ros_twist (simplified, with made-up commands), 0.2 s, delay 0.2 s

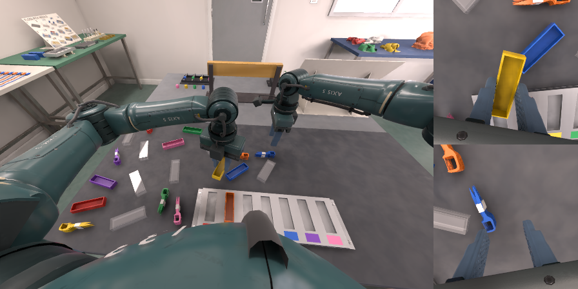R 562 -93 72, -1 0 -100, 100 9 -1, 44. L 391 68 81, 1 0 -100, -20 -98 0, 25. Base. Head 13 46. Camera 108 18 468, 68 16 -72, 22 -97 0

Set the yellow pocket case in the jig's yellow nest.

right_twist: {linear: {x: 0.000, y: 0.000, z: 0.000}, angular: {x: 0.00, y: 0.00, z: 0.00}}
right_gripper: {position: 0.044}
left_twist: {linear: {x: -0.140, y: -0.172, z: -0.023}, angular: {x: 0.01, y: -0.02, z: 0.53}}
left_gripper: {position: 0.019}
cmd_vel: {linear: {x: 0.000, y: 0.000}, angular: {z: 0.00}}
head: {pan: 0.00, tilt: 0.00}
